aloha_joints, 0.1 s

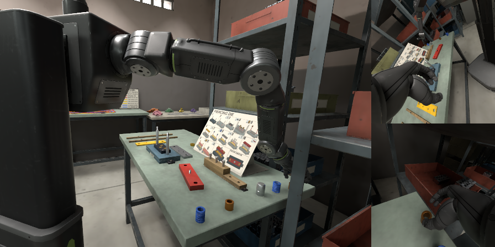R joints 64 83 -117 75 26 -37 163, 363 -702 54, 46 -10 -88, -22 -98 0, 39, tips 13 13 105, 20 65 105, 5 65 105, -8 34 56, -18 33 50. L joints 110 74 -110 109 129 -69 -68, 421 259 312, 3 -1 -100, 8 100 -1, 28, tips 13 -19 104, 21 -59 106, 5 -60 106, -8 -34 56, -18 -33 50. Torso joints 829. Base. Camera -387 -474 372, 94 29 -18, 30 -95 4
[1.928, 1.288, -1.927, 1.906, 2.245, -1.208, -1.185, 0.35, 0.013, -0.019, 0.104, 0.021, -0.059, 0.106, 0.005, -0.060, 0.106, -0.008, -0.034, 0.056, -0.018, -0.033, 0.050, 1.114, 1.452, -2.049, 1.309, 0.462, -0.647, 2.850, 0.49, 0.013, 0.013, 0.105, 0.020, 0.065, 0.105, 0.005, 0.065, 0.105, -0.008, 0.034, 0.056, -0.018, 0.033, 0.050, 0.829, 0.000, 0.000, 0.000]

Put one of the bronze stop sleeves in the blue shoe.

[1.928, 1.288, -1.927, 1.906, 2.245, -1.208, -1.185, 0.35, 0.012, -0.019, 0.104, 0.021, -0.059, 0.106, 0.005, -0.060, 0.106, -0.008, -0.034, 0.055, -0.017, -0.033, 0.049, 1.068, 1.392, -2.057, 1.242, 0.443, -0.615, 2.920, 0.49, 0.013, 0.013, 0.104, 0.020, 0.065, 0.105, 0.005, 0.064, 0.105, -0.008, 0.033, 0.055, -0.018, 0.033, 0.050, 0.829, 0.000, 0.000, 0.000]
